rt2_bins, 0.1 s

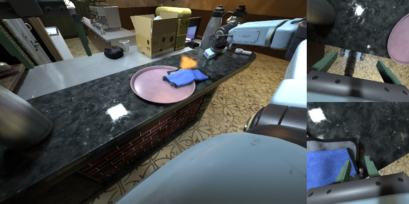R 422 -714 1085, 28 -29 -92, -23 -95 23, 39. L 422 -11 1298, 0 0 -100, 0 -100 0, 110. Camera 87 -47 1397, 58 -40 -71, -57 -82 0

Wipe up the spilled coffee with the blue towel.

0 123 130 127 127 127 124 164 128 128 128 128 128 128 0
